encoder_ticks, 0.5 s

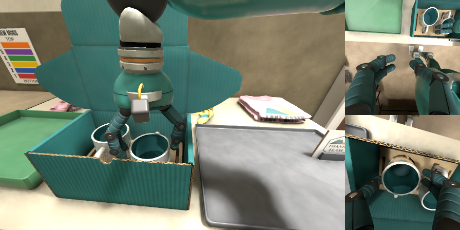R joints 89 21 -75 92 80 -85 -18, 393 75 100, 1 3 -100, -28 96 3, 84, tips 0 -52 145, 12 50 147, -12 50 146. L joints 71 97 -27 129 -60 105 -31, 288 310 348, 1 0 -100, 0 -100 0, 29, tips 0 24 145, 12 -23 146, -12 -23 146. Torso joints 478. Base. Head 6 29. Camera 199 9 279, 87 9 -48, 10 -100 0
3057,2283,1190,3091,2954,1078,1849,84,0,-52,145,12,50,147,-12,50,146,2859,3154,1742,3520,1370,3248,1697,29,0,24,145,12,-23,146,-12,-23,146,478,0,0,2048,2112,2372

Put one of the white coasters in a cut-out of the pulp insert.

3083,2406,1257,3183,3022,1018,1835,102,0,-60,145,12,59,147,-12,59,146,2860,3153,1741,3520,1370,3249,1698,30,0,24,145,12,-23,146,-12,-23,146,478,0,0,2048,2112,2372
